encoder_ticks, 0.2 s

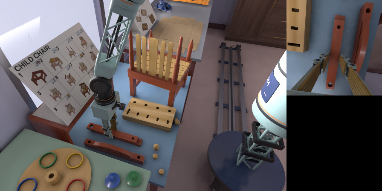R joints -22 71 87 0 21 22, 810 322 41, 0 0 -100, -1 100 0, 42. Torso joints 226. Base. Camera 479 778 819, 24 -68 -70, -94 -33 0
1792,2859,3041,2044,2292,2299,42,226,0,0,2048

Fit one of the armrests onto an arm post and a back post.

1792,2859,3040,2044,2293,2299,26,226,0,0,2048
